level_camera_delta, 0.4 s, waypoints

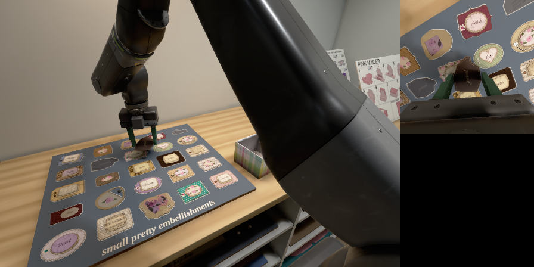R -195 344 558, -1 100 6, 99 0 12, 60. Base. Camera 403, -1 49 87, 100 1 0

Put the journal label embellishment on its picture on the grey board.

R409503462496592502498 B500500500
